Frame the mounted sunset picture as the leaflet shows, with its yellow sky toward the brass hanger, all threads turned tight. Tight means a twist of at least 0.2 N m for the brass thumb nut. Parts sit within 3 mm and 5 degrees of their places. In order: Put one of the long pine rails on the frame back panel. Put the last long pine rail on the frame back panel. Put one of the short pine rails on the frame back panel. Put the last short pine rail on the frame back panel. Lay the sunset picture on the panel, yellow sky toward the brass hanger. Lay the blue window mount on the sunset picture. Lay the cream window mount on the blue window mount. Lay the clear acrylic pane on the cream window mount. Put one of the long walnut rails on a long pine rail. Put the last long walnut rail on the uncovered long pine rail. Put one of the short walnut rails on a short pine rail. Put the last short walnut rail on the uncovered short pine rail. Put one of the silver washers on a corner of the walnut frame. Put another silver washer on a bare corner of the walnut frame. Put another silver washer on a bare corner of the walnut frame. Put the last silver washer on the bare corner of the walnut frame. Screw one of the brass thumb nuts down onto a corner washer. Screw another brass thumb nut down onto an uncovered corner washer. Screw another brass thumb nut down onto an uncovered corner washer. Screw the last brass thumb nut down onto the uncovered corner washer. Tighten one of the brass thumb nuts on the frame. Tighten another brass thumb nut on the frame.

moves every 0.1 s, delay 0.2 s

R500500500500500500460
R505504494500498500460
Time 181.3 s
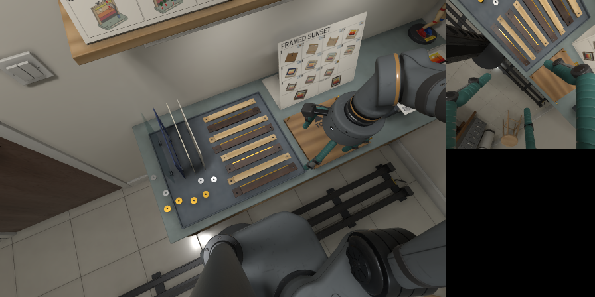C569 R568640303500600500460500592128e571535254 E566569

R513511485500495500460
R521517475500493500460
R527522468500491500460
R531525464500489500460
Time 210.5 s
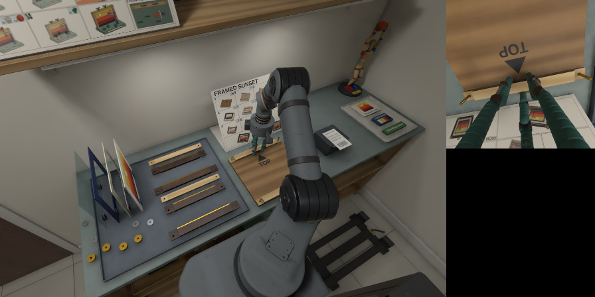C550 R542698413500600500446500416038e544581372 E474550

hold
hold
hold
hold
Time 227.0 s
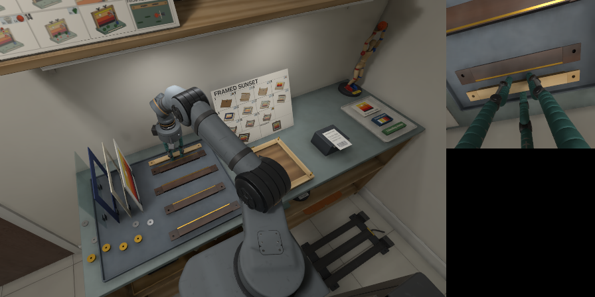C550 R445700407500600500445500417038e477595368 E474550

hold
hold
hold
R500486500
R503472498500502500500
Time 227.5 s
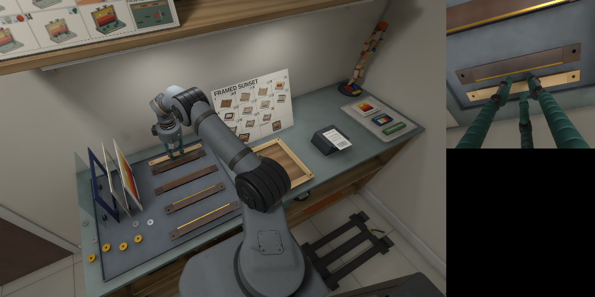C550 R445700407500600500445500417038e477595368 E474550

R516466493500509500500
R531471487499517500500
R544482483499523500500e536470490
R550494480499526500500
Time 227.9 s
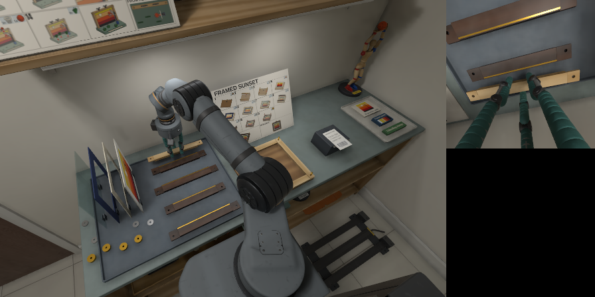C550 R448690406500600501440501420038e481587366 E474550

R552500478499528500500
R552501478499529500500
R551500478499528499500
R552500478498528499500
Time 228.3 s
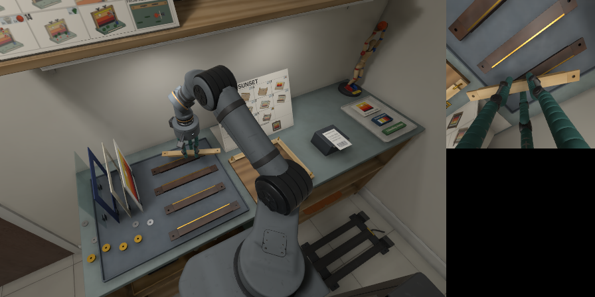C550 R468686397499600501414500448038e497574361 E474550

R552500479498528500500
R551500479499528500500
R551500479499528500500
R551500478499528500500
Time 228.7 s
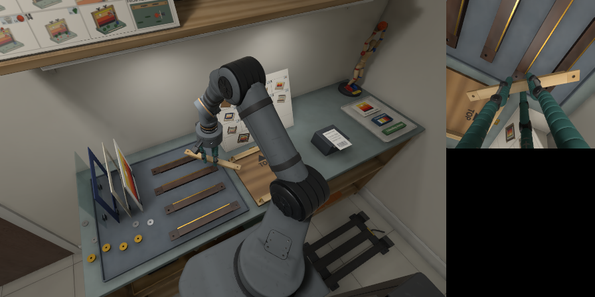C550 R491686388500600500401500489038e512567356 E474550

R551500479499528499500
R550501480499527499500e533494488
R540503483500521499500
R528504488500515500500
